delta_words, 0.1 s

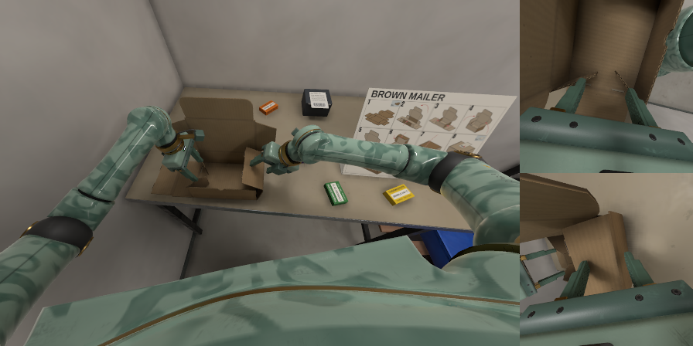R 5 483 319, -57 79 23, 81 59 -4, 58. L -217 498 321, 22 97 0, -5 2 -100, 66. Base. Camera 1359, 0 85 52, 100 0 0

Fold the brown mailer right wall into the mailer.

R left 15 down 14 away 9 tipaway 2 cw 2 tipright 3 close 2 L right 1 down 7 tipaway 0 open 1 B500500500
